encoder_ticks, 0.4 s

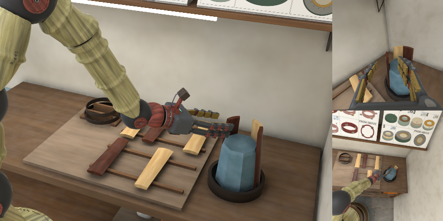R joints 9 11 14 127 -162 43 -4, 675 -158 214, 87 -35 -34, -40 -91 -8, 66. Torso joints 98. Base. Camera -133 -713 839, 62 59 -52, 70 -72 1
2147,2170,2204,3497,210,2538,2000,66,98,0,0,2048

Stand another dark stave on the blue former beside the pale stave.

2157,2229,2204,3427,196,2529,2006,27,97,0,0,2048
